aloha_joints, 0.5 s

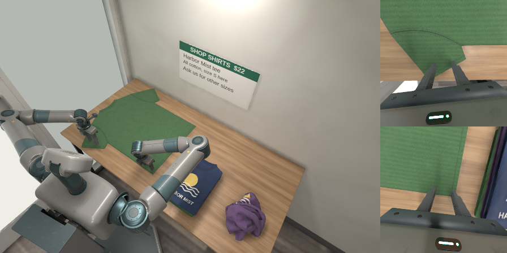R joints 92 17 -108 129 -107 81 -55, 438 -32 42, 16 -3 -99, -17 -98 0, 50. L joints 91 76 -105 128 -99 79 -129, 436 404 43, 0 0 -100, -4 -100 0, 50. Torso joints 715. Base. Camera -102 -520 1319, 58 24 -78, 42 -91 4
[1.580, 1.318, -1.824, 2.228, -1.724, 1.373, -2.259, 0.39, 1.610, 0.305, -1.877, 2.259, -1.875, 1.411, -0.969, 0.39, 0.715, 0.000, 0.000, 0.000]

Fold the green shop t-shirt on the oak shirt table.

[1.562, 1.318, -1.830, 2.226, -1.744, 1.357, -2.258, 0.39, 1.595, 0.298, -1.888, 2.256, -1.902, 1.412, -0.958, 0.39, 0.715, 0.000, 0.000, 0.000]
